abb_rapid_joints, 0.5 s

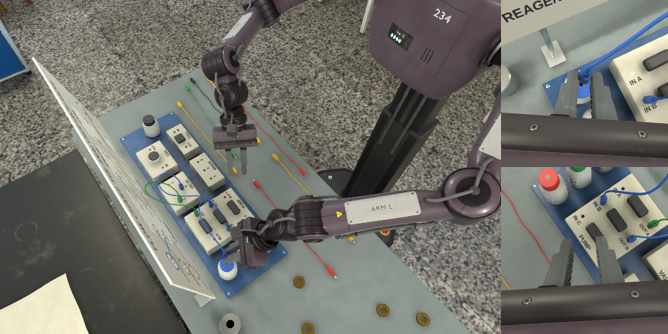R joints 42 41 -45 92 -67 -18 56, 556 -118 208, 28 47 -83, 86 -52 0, 24. L joints 67 20 -90 58 -32 -14 85, 703 42 147, 53 -32 -78, -52 -86 0, 12. Torso joints 920. Base. Camera 843 300 1046, -33 -41 -85, -79 61 1
T_ROB_R: MoveAbsJ [42.0,41.1,-44.6,92.1,-67.2,-18.5,55.8], vmax, fine, tool0;
T_ROB_R: g_MoveTo 24.0;
T_ROB_L: MoveAbsJ [67.5,20.1,-89.8,58.1,-32.2,-13.7,84.7], vmax, fine, tool0;
T_ROB_L: g_MoveTo 12.5;
Set_torso [919.8];
Set_base [0.0,0.0,0.0];

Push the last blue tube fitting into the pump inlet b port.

T_ROB_R: MoveAbsJ [40.1,43.3,-43.7,95.1,-67.2,-17.7,56.5], vmax, fine, tool0;
T_ROB_L: MoveAbsJ [66.6,18.9,-91.2,55.6,-30.0,-12.6,84.2], vmax, fine, tool0;
T_ROB_L: g_MoveTo 0.5;
Set_base [0.0,0.1,0.0];
